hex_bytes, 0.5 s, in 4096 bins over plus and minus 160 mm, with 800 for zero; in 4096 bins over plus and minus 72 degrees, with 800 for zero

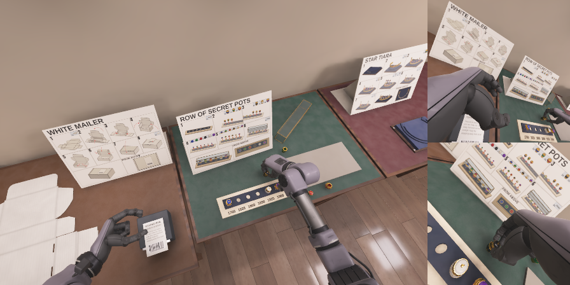R 244 832 320, -1 100 0, -54 -1 84, 13, tips 15 33 124, 22 62 125, 5 60 125, -12 43 56, -28 40 51. L -225 641 83, 84 43 34, 47 -22 -86, 48, tips 15 -16 124, 23 -78 126, 5 -78 125, -11 -40 66, -27 -38 59. Base. Head -17 60. Camera 877, 0 87 50, 100 0 0

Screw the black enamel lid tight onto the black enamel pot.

806804830800800800FFF8088148048007F27F4800800800800800800800800800800800800800800800809800800800800800800800800800800800800800800800800800800800800
